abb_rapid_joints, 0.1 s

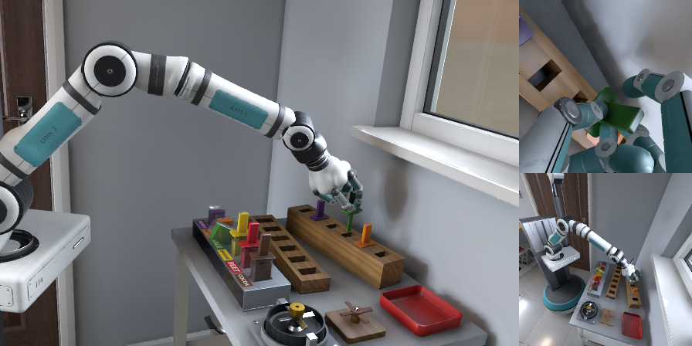R joints -16 33 79 19 28 57, 800 255 151, 59 33 -74, 56 -82 8, 9, tips 0 -11 147, 37 -12 147, 10 11 149, -4 12 148, 20 7 93. Torso joints 509. Base. Camera 627 -880 559, -5 95 -30, 99 7 8
MoveAbsJ [-16.1,33.0,78.6,19.0,28.0,56.5], vmax, fine, tool0;
g_MoveTo 9.3;
Set_thumb [0.0,-10.6,146.8];
Set_index [37.1,-12.2,146.9];
Set_middle [9.5,11.4,148.8];
Set_ring [-4.3,11.6,147.5];
Set_little [19.9,6.5,93.2];
Set_torso [508.6];
Set_base [0.0,0.0,0.0];

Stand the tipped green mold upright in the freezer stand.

MoveAbsJ [-16.1,34.0,79.7,20.4,26.1,55.0], vmax, fine, tool0;
g_MoveTo 0.0;
Set_thumb [0.0,-4.8,144.5];
Set_index [37.6,-12.4,147.0];
Set_middle [7.2,6.9,145.9];
Set_ring [-5.8,7.9,146.7];
Set_little [20.2,6.4,94.0];
